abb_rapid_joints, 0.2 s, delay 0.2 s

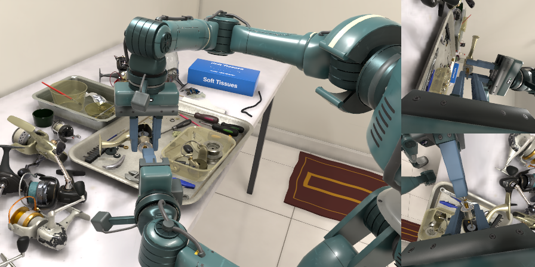R joints 77 63 -68 107 87 -101 -37, 436 -310 123, 0 0 -100, 99 -17 0, 28. L joints 49 -7 -58 60 -58 49 -173, 443 -259 120, -18 -98 0, 0 0 100, 16. Torso joints 288. Camera 620 299 530, -38 -77 -51, -92 39 10
T_ROB_R: MoveAbsJ [76.8,62.7,-68.4,107.1,87.0,-101.1,-37.3], vmax, fine, tool0;
T_ROB_R: g_MoveTo 28.1;
T_ROB_L: MoveAbsJ [49.1,-6.8,-57.7,60.4,-57.7,48.5,-173.3], vmax, fine, tool0;
T_ROB_L: g_MoveTo 16.4;
Set_torso [288.2];

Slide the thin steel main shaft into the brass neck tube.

T_ROB_R: MoveAbsJ [74.1,70.2,-67.5,106.8,87.9,-99.6,-32.8], vmax, fine, tool0;
T_ROB_R: g_MoveTo 0.4;
T_ROB_L: MoveAbsJ [48.2,-1.3,-56.7,65.3,-57.2,50.2,-172.0], vmax, fine, tool0;
